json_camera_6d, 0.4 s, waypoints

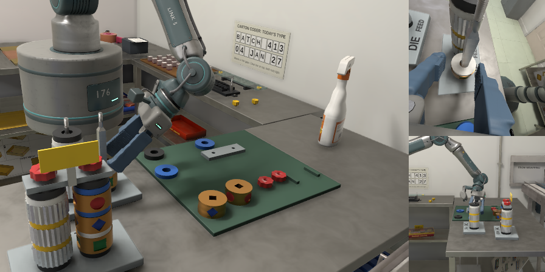R -207 31 832, -76 64 9, -29 -47 83, 61. Camera 477, 7 -91 -41
{"arm": {"position": [-0.207, 0.031, 0.832], "rotation": [-0.573, -0.610, -0.547, -0.294, -0.469, 0.832], "gripper": 0.061}}

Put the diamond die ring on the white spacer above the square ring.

{"arm": {"position": [-0.097, 0.036, 0.815], "rotation": [-0.512, -0.557, -0.654, -0.482, -0.444, 0.756], "gripper": 0.065}}
